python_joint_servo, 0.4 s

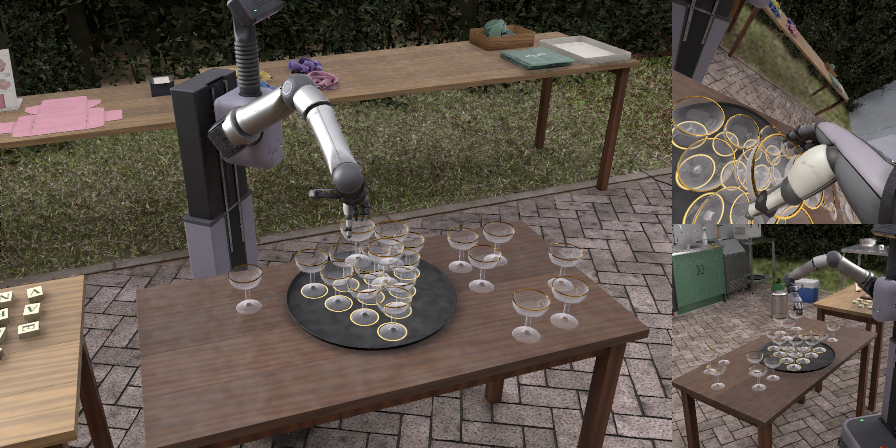R joints 128 1 -37 80 -125 90 32, 479 -260 253, 0 0 -100, -13 99 0, 80, tips 12 -11 103, 18 82 106, 3 83 105, -11 82 102. Torso joints 773. Base. Camera 1033 -1608 1055, -36 80 -48, 92 40 -3
arm.servo_j([2.237, 0.018, -0.649, 1.394, -2.186, 1.565, 0.559])
arm.gripper.move(0.080)
arm.move_thumb(0.012, -0.011, 0.103)
arm.move_index(0.018, 0.082, 0.106)
arm.move_middle(0.003, 0.083, 0.105)
arm.move_ring(-0.011, 0.082, 0.102)
torso.move(0.773)
base.move(0.000, 0.000, 0.000)

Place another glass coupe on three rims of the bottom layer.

arm.servo_j([2.205, 0.036, -0.621, 1.413, -2.181, 1.506, 0.525])
arm.gripper.move(0.066)
arm.move_thumb(0.012, 0.019, 0.106)
arm.move_index(0.017, 0.067, 0.107)
arm.move_middle(0.004, 0.074, 0.105)
arm.move_ring(-0.011, 0.078, 0.103)
